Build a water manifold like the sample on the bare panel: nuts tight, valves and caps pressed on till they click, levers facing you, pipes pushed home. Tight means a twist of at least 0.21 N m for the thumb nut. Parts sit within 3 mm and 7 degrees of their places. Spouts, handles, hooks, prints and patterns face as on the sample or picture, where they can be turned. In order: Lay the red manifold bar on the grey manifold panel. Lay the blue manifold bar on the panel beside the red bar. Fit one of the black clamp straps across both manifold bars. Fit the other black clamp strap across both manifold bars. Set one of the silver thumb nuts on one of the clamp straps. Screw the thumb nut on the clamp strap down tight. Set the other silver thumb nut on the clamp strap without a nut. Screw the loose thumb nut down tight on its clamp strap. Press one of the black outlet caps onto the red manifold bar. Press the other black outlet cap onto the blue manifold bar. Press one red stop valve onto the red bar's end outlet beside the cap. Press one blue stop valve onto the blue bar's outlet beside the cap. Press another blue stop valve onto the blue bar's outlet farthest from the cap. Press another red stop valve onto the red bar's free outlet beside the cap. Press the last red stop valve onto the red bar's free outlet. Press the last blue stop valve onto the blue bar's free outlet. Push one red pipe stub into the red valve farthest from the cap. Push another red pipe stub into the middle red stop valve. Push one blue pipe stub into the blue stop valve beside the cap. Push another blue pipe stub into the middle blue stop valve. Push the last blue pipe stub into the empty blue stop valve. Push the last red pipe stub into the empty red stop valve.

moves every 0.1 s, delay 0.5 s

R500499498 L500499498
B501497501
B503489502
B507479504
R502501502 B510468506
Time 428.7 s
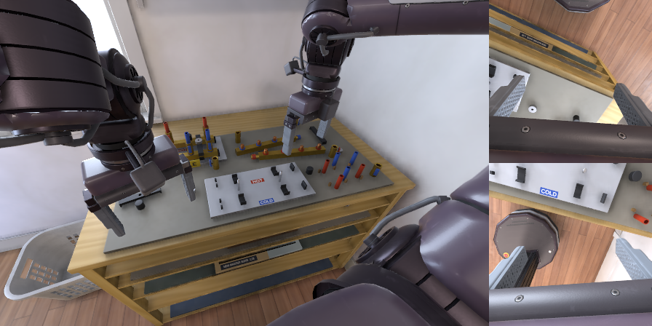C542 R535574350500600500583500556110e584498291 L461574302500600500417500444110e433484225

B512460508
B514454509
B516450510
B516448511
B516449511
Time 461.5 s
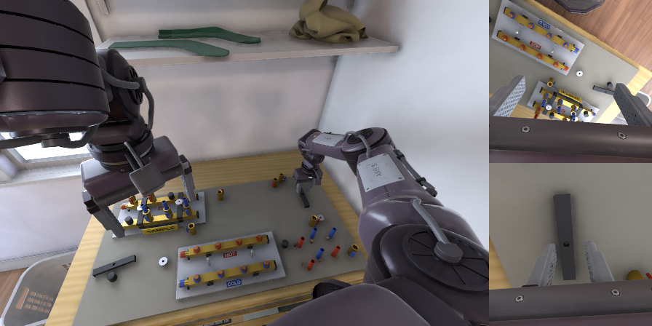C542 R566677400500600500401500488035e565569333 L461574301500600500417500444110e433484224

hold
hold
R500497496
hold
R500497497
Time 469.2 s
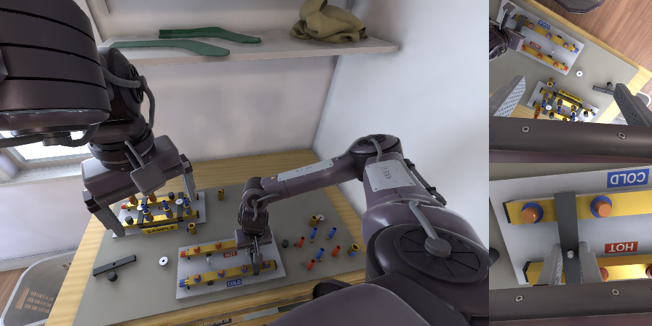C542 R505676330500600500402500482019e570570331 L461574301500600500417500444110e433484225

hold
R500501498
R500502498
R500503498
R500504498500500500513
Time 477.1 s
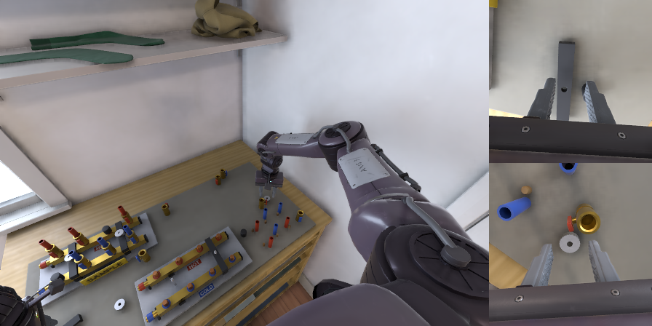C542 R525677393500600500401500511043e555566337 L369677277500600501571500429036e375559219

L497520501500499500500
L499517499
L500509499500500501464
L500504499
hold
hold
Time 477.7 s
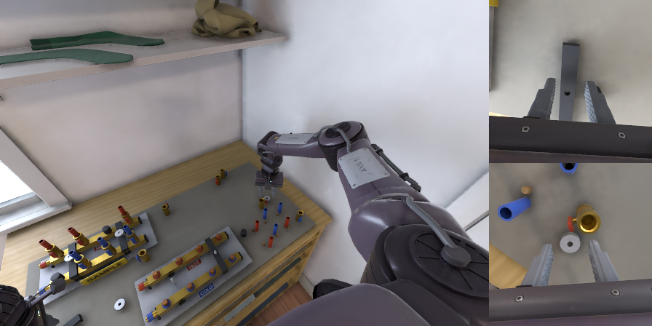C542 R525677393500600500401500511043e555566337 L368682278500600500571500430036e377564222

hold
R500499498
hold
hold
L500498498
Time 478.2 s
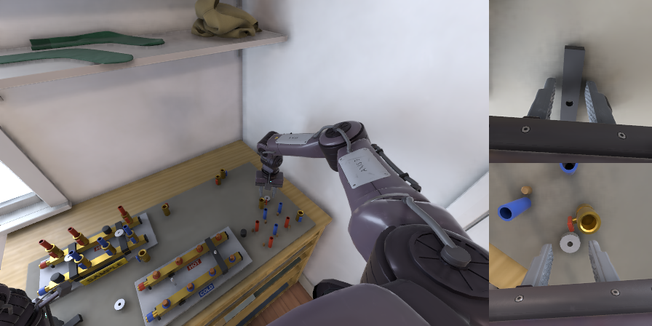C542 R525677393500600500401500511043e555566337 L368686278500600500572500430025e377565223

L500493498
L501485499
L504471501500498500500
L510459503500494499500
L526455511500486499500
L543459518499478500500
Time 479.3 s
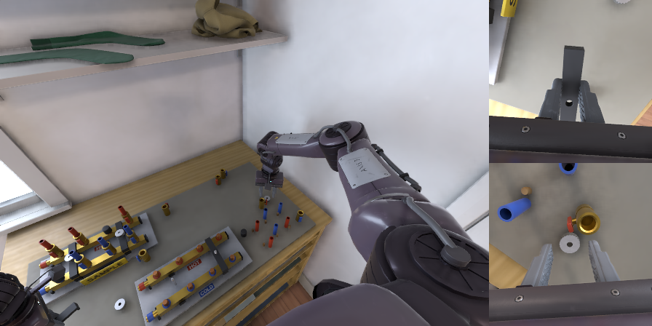C542 R525677393500600500401500511043e555566337 L379665283500600500584500446020e376556220

L556499525501469500500
L556500525501469500500
L554501525500469500500e530513538
L548508521500473500500e531514534
L538515516500478500500
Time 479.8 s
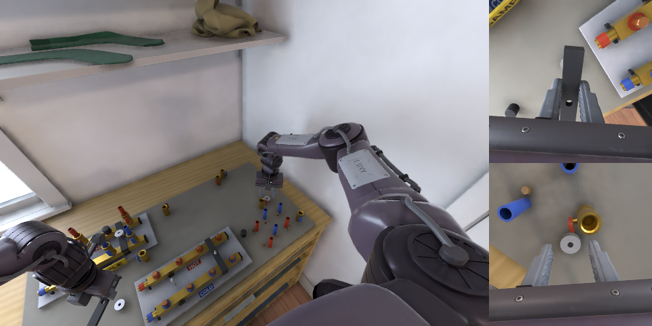C542 R525677393500600500401500511043e555567336 L413662299500600500600500508020e382561236

L521516509501487499500
L507512502501495499500
L500507498
hold
hold
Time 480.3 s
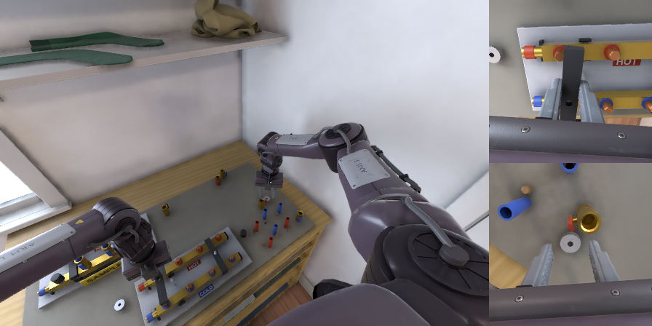C542 R524678393500600500401500511043e554567336 L437666310500600499585501552020e397570254

hold
R501503499 L500499499
R501507500 L499500499
R501514501 L499505499
R500519500 L499509499
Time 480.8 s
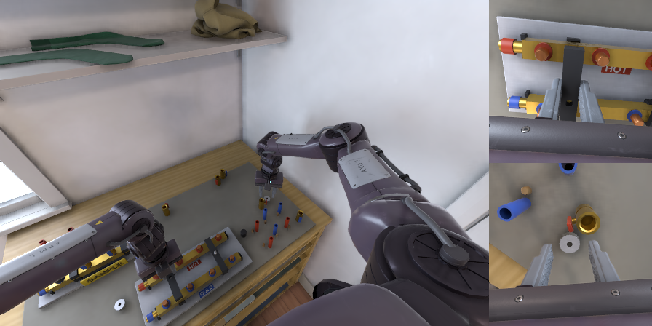C542 R524677393500600500401500511043e554567336 L440670311501600500583499556020e399572255

R500516499 L499512499
R500508499501500500460 L500513498
R500502498501500500460 L501509498
R500499498500500500460 L500505498
R501499498500500500461
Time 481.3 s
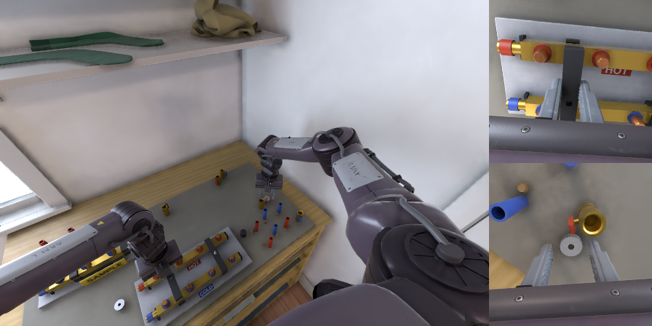C542 R525684394500600500401500511043e550572336 L439672311500600500583500556020e400573255

hold
R500499497
hold
hold
R500493497 L500501499
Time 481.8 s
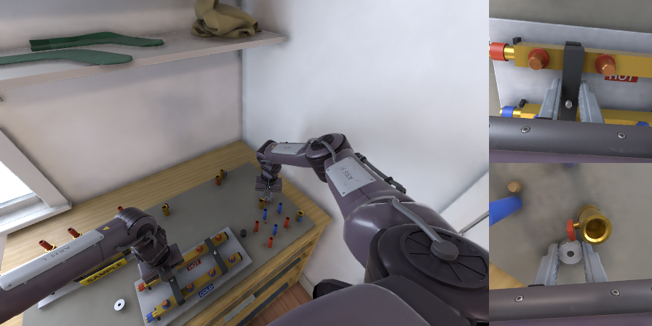C542 R525686394500600500401500511026e548574336 L439677311500600500583499556020e401576255

R500484497 L500502499
R500469498 L500503498
R499458496500498500500 L500502498500500501513
R493452488500488500500 L500501498
R485451478500476500500
R477455468500465499500
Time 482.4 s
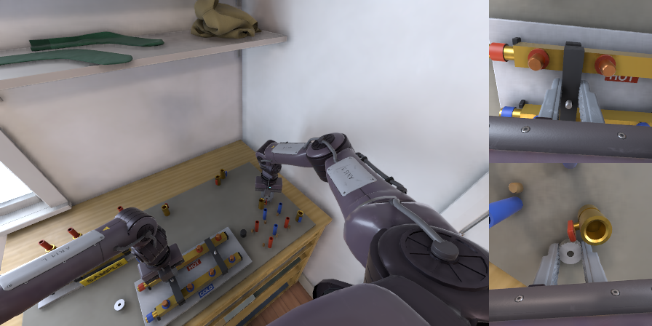C542 R525685394500600500401500511025e551571336 L439677311500600500583500556020e401576255

R472462462499457499500
R470476460499453499500e499482501
R470490459499453500500e493487502 L499498499
R470498459499453500500 L500494499
R471500460500453500500 L500488497
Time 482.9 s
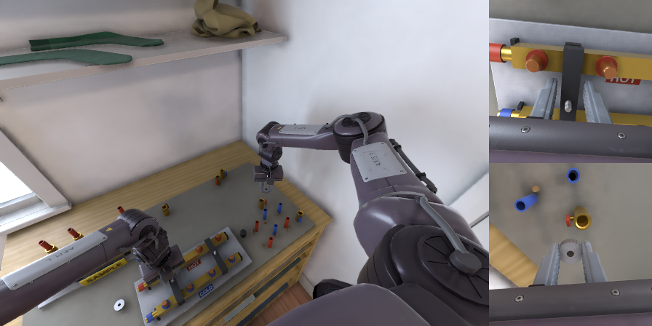C542 R520661388500600501401500485025e563556335 L439678311500600500583500556033e402577255

R470499460500453500500 L497474488
R470500459500453500500 L493461477
R469504458500453500500e473495505 L487455462e468469476
R470509459499453500500e467497505 L484455449e466456471
R470513460499453500500e465500504 L483459443e468455464
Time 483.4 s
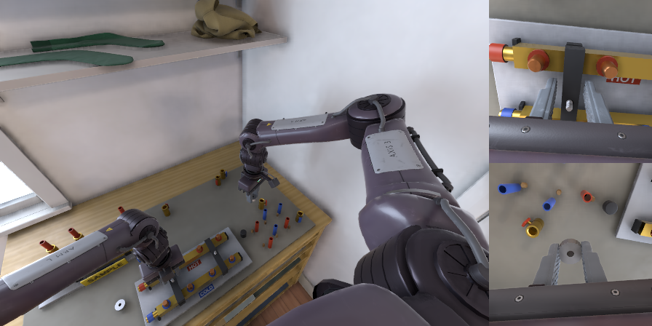C542 R502654364500600501458501409025e561550336 L439676311500600500583500556033e401576255

R471515460500453500500e463505502 L483466442e472462458
R472516461500455500500e466513501 L483479442e477477454
R475516465500460500500 L483491442e480492449
R483516477500472500500 L484498444e484499447
R491514488500485500500 L485500449e488499447
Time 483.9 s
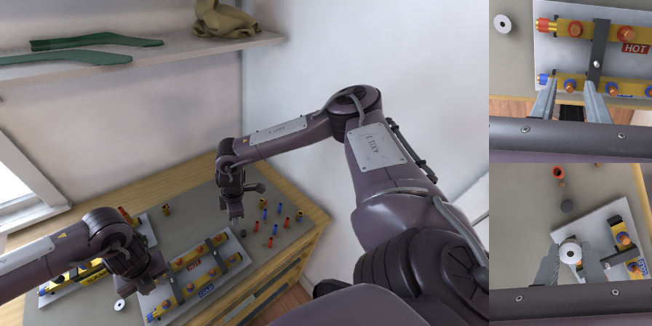C542 R485658343500600500546500411025e547548339 L432653290499600501583500556033e385557241

R497510495 L490500463
R501506499500499501500 L495500479
L499500491
R502500501
hold
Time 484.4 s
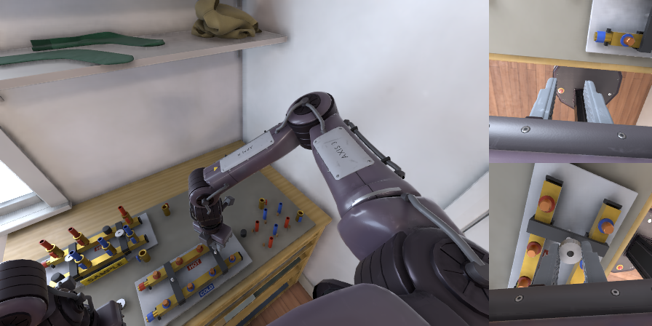C542 R474665329501600500589499454025e532552339 L424647262500600501583500556033e374550212

hold
R501499499
R501499500
R501502501
R501506501
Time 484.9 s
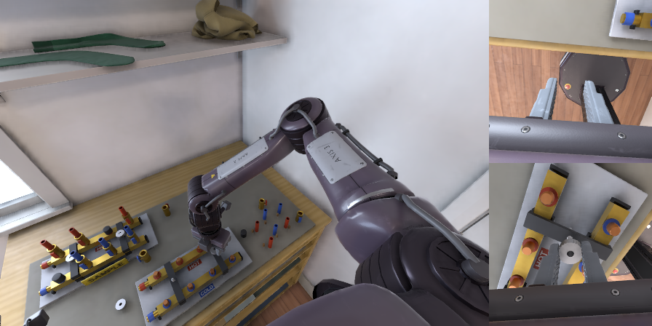C542 R473669328500600500590500456025e531554339 L421648254500600500583500556033e373552206

R501509500
R501510500
R501507499
R501504499
hold
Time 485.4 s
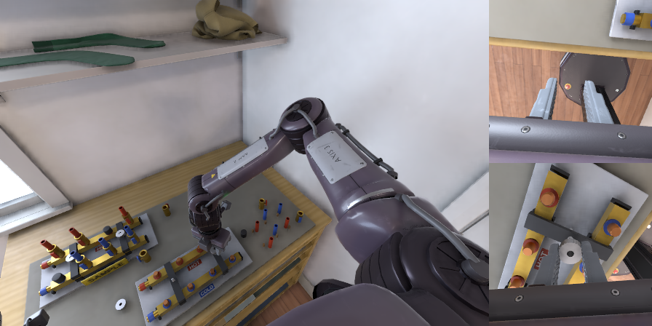C542 R473671329500600500590500456025e531555339 L421648255500600500583500556033e373552206

hold
hold
R500501499500523500500
R500501499500546500500
R501501499500554501500
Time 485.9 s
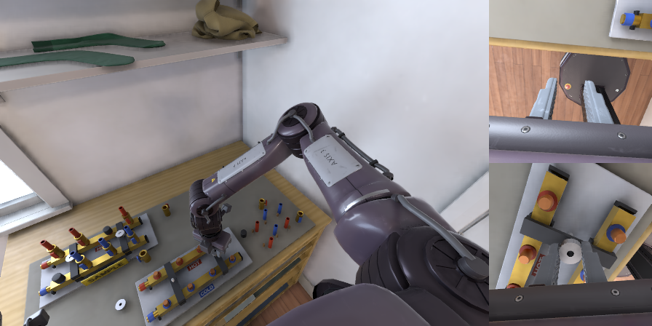C542 R473674329500600500590500456025e530557339 L421648255500600500583500556033e373552206

R501501499500554501500
R501501499500555500500
R501501499500555500500
R501501499501555500500
R501501499501555500500
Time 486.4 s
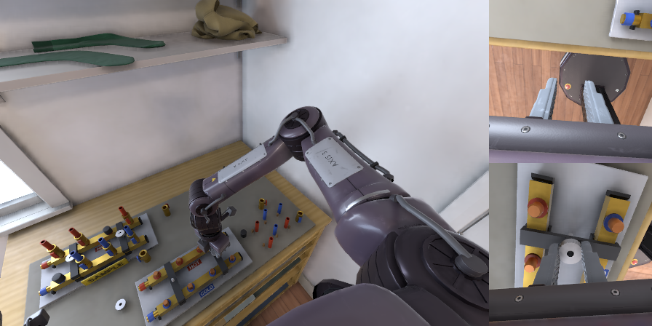C542 R473674329500600500554500416025e533561339 L421648255500600500583500556033e373552206

R501501498500555500500
R501501498500554500500e503512498
R501501498501554500500
R501501498501555500500
R501501498500555500500
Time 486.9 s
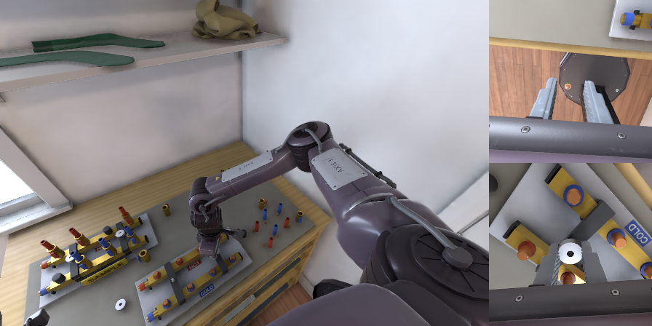C542 R473674329500600500455500411025e538569338 L421648254500600500583500556033e373552206

R501501498500555500500
R500502498500554500500e501510497
R500502498500554500500
R500502498500555500500
R500502498500555500500
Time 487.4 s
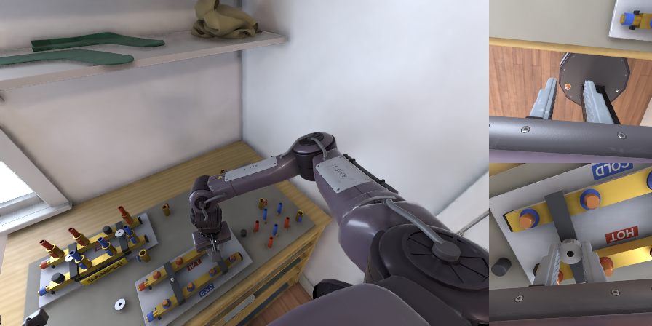C542 R473673329500600500400500493025e541575336 L421648254500600500583500556033e373551206

R500502498500554500500e497503499
R500502498500555500500
R500502498500555500500e498500500
R500502499500555500500e497500500
R500502499500554500500e498502499
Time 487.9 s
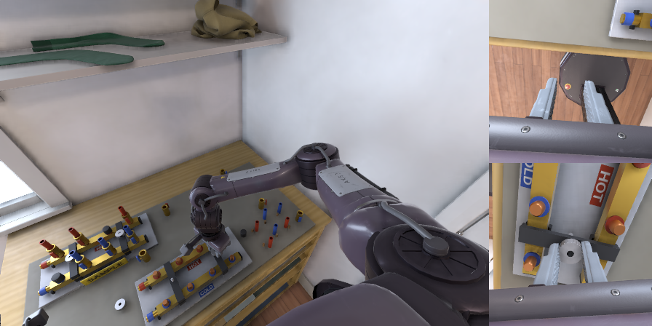C542 R473673329500600500434500576025e543581334 L421648255500600500583500556033e373551206

R500502499500554500500e497500500
R500502499500555500500
R500502499500555500500
R500502499500553500500e500508497
R500502499500549500500e502515494
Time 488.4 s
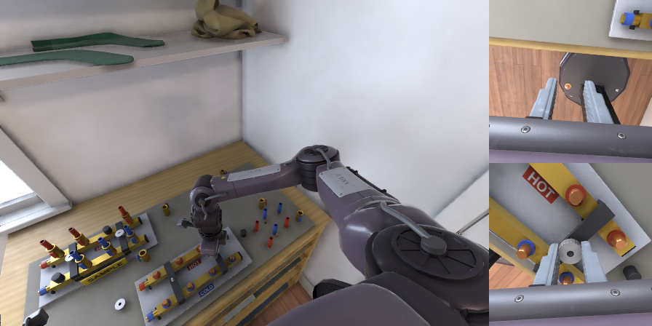C542 R473673329500600500541500591025e543580335 L421648255500600500583500556033e373551206

R500502499500533500500e503518492
hold
R500502499500503500500
hold
hold
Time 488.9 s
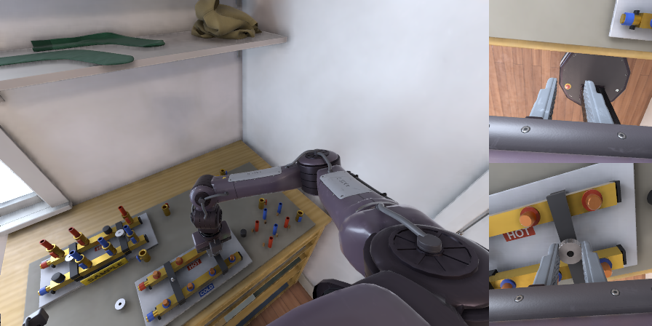C542 R473673329500600500599500516025e544584333 L421647255500600500583500556033e373551206

R500502499500500500514
hold
hold
hold
hold
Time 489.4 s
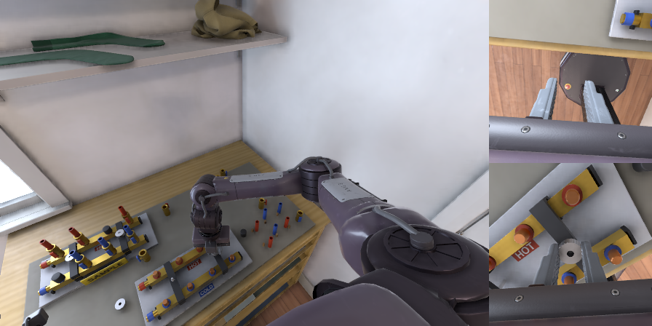C542 R473673329500600500600500504025e544587332 L421647255500600500583500556033e373551206

hold
R502498499501498500500
R502499499500480500500
R501499500500457500500e495485507
R500499500500445500500
R500498500500443500500
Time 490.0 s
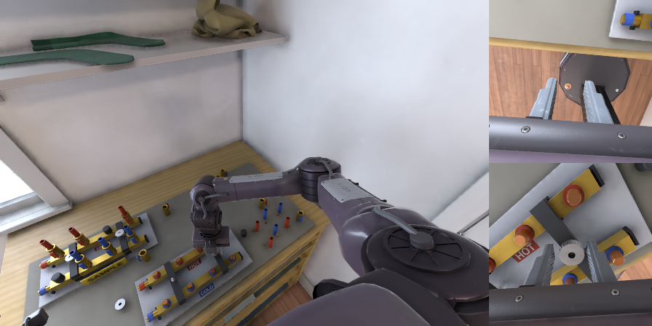C542 R473674329500600500600500504039e544587332 L421647254500600500583500556033e374551206

R501499499500443500500e495489504
R501499499500442500500
R501499499500442500500
R501499499500442500500e494488504
R500499500500442500500
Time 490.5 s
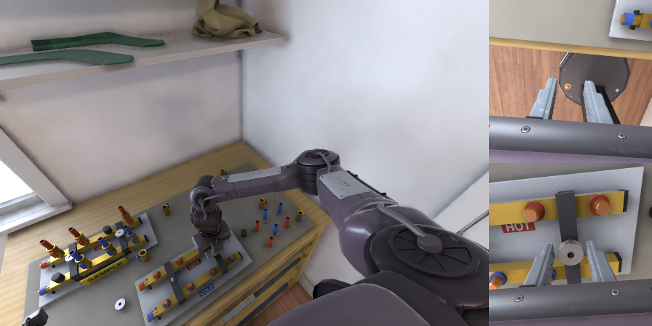C542 R473674329500600500569500572039e543581334 L421647255500600500583500556033e373551206

R501499499500442500500
R501499499500442500500
R501499499500443500500e492486503
R501499499500443500500
R501499500500442500500
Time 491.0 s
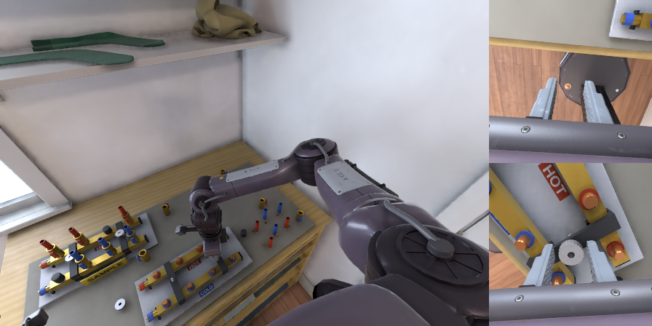C542 R473673329500600500466500594039e541575336 L421647255500600500583500556033e373551206

R501499499500442500500
R500499500500442500500
R501500499500442500500
R501499499500443500500
R501499499500442500500
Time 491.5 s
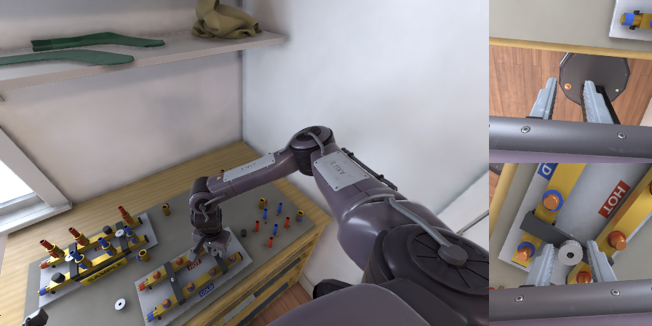C542 R473673329500600500400500500039e538568338 L421647255500600500583500556033e373551206

R501499500500442500500
R501499499500443500500
R500499499500443500500
R501500500500442500500e495497499
R501500500500442500500e502505500
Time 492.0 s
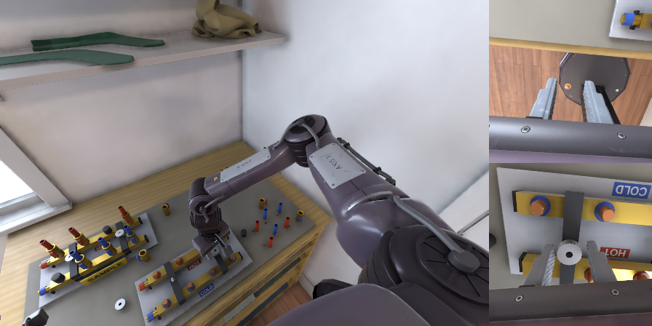C542 R473673329500600500446500416039e534562339 L421647254500600500583500556033e373551206

R502500500500442500500
R502499499500442500500
R500498499500442500500
R501500499500444500460
R501499499500462500500
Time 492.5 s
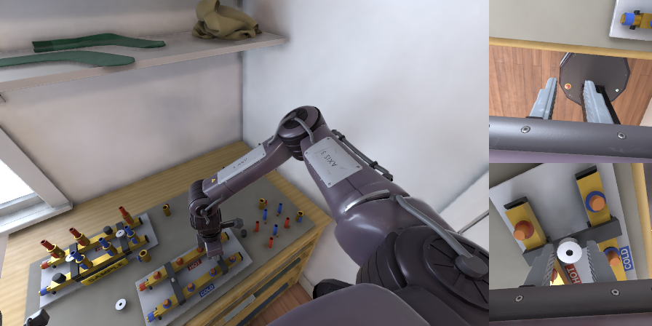C542 R473674329500600501551500414039e531559339 L421648255500600500583500556033e374552206

R501499500500485500500
hold
hold
hold
R500499499500502500500
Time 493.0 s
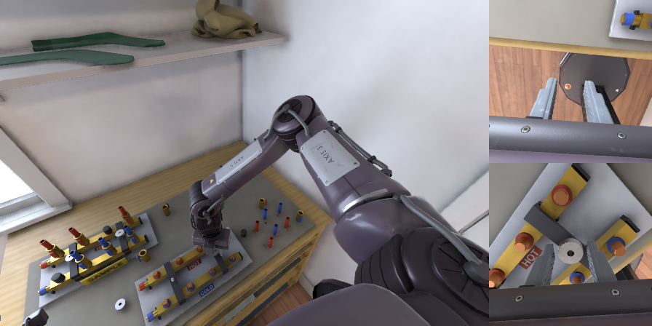C542 R473673329500600501600500495039e527552338 L421648255500600500583500556033e374551206

R500499499500520500500
R500500499500544500500
R500500499500556500500
R501500499500558500500
R501500499500558501500
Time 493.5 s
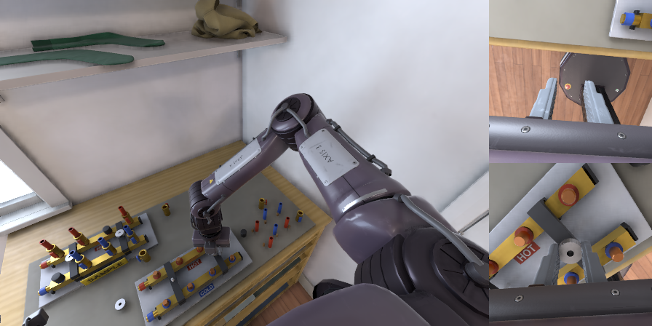C542 R473673329500600500600500492025e527552338 L421648255500600500583500556033e373551206

R501500499500558501500
R501500499500558500500
R501500499500558500500
R501500498500558501500
R501500498500557500500
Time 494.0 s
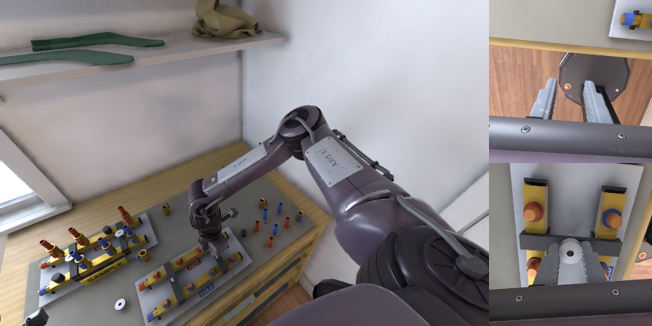C542 R473673329500600500542500409025e533560338 L421648254500600500583500556033e374551206

R501500498500557500500e504511498
R501500498501558500500
R501500498501558500500
R501500498501558500500
R501500497500558500500
